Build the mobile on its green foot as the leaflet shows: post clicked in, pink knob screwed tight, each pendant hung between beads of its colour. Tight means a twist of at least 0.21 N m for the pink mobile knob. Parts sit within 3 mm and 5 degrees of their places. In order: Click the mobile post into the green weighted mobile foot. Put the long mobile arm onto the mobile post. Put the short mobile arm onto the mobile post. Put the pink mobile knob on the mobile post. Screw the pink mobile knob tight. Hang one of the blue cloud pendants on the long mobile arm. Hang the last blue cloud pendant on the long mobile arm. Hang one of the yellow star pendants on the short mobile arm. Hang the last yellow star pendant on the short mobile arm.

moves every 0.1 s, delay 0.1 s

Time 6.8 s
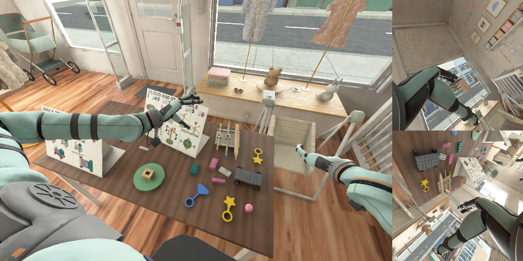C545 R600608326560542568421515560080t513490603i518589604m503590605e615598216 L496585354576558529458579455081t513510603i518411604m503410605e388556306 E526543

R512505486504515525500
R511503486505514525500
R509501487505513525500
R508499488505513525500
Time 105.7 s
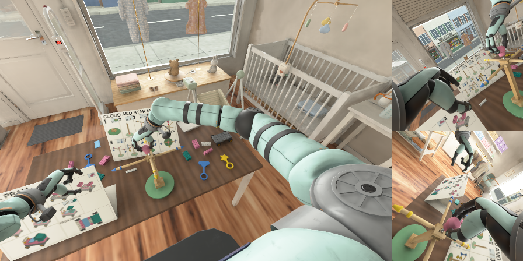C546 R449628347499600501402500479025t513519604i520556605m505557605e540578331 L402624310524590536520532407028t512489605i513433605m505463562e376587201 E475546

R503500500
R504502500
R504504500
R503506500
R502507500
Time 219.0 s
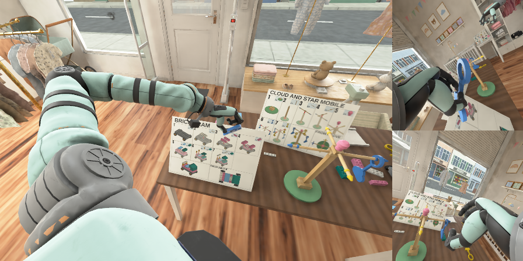C546 R622577276492581558567461564022t513515590i514563591m506536562e618559162 L529596343540590484409537481000t515472591i516455592m505463557e421549337 E542544

B517476522
B521468528
B525462534
B530457539
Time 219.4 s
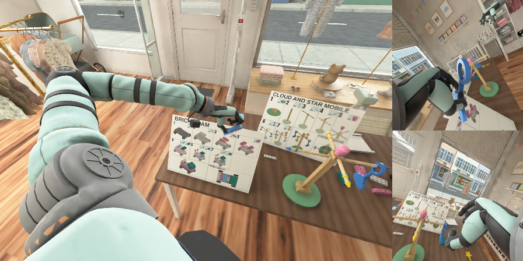C546 R622577276492581558567461564022t513515590i514563591m506536562e621559163 L530596343540590484409537481000t515472591i516455592m505463557e422549336 E542544

B533452543
B536449546
B538447548
B538445549
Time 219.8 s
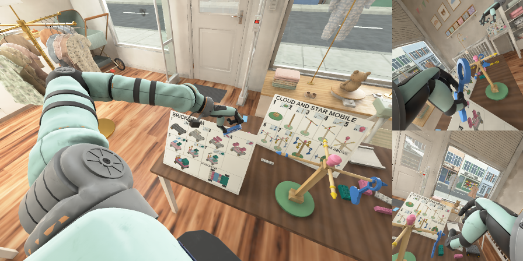C546 R622577276492581558567461564022t513515590i514563591m506536562e622559164 L529596343540590484409537481000t515472591i516455592m505463557e422549336 E542544

B538446549
Lt499497499 B538447548
B536449546
B532453543
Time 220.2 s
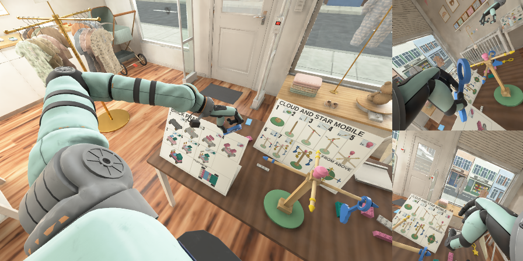C546 R621577276491581558567462564022t513515590i514563591m506536562e620559164 L529596343540590484409537481000t515472591i516455592m505463557e421549336 E542544

B529457538
B525463533
B521470527
B516477521
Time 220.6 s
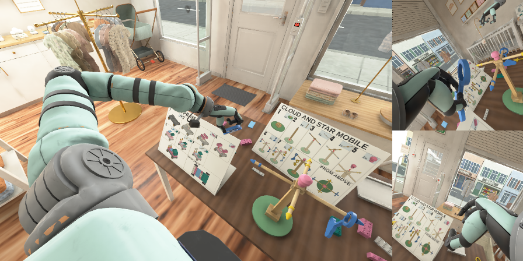C546 R621577276491581558567462564022t513515590i514563591m506536562e617559163 L528596343540590484409537481000t514472591i516455592m505463557e419549337 E542544

B510484514
B505493506
hold
hold
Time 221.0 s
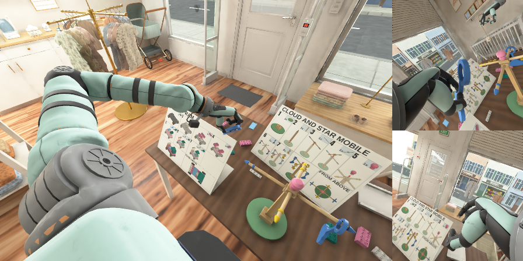C546 R620577276491581558567462564022t513515590i514563591m506536562e615559162 L528596343540590484409537481000t514472591i516455592m505463557e418548337 E542544

hold
hold
hold
hold
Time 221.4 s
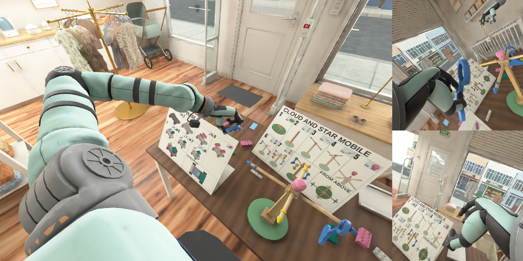C546 R621577276492581558567461564022t513515590i514563591m506536562e617559162 L529596343540590484409537481000t514472591i516455592m505463557e420549337 E542544

hold
hold
L499499498497497500500
L501500497493494500500
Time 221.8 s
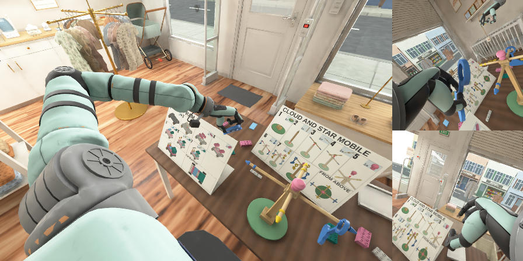C546 R621577276492581558567461564022t513515590i514563591m506536562e616559162 L529596343540590484409537480000t514472591i516455592m505463557e420549337 E542544

L503502494487490499500
L505505491483486499500
L505511490481485499500
L505518490479484499500
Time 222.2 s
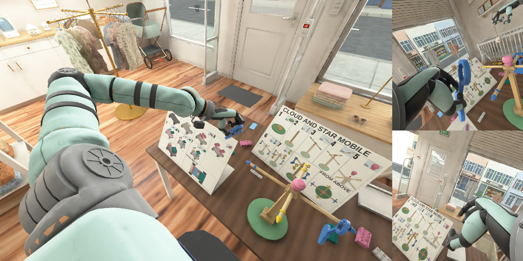C546 R621577276492581558567462564022t513515590i514563591m506536562e616559162 L531598340545585472415531457000t514472591i516455592m505463557e420553338 E542544

L505529490479483499500
L505539490480483499500
L505547491481484499500t501496498i500503499
L505550491484487499500m500500499
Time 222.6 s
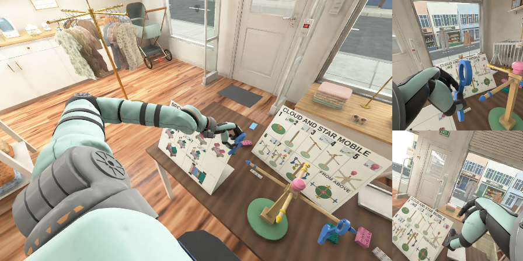C546 R621577276492581558567462564022t513515590i514563591m506536562e616559162 L534613335554573459429513431000t514472591i516455592m505463557e421577333 E542544

L506545491489490499500t501495498i500504498
L506536491493493500500m500500498
L505522492i501505497m500500498
L504511494499499500500m500500498
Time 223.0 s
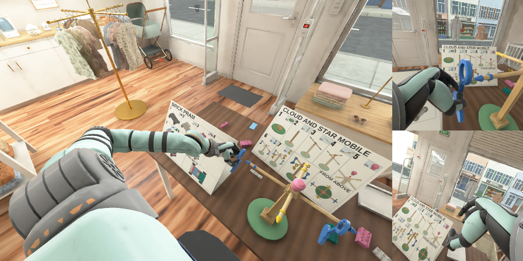C546 R621577276492581558567462564022t513515590i514563591m506536562e616559162 L537631331560566455439502421000t514471590i516455592m505463556e424593326 E542544

L502504496t501496498i501504498
Lt501497499i500503499
Lm500500502
hold
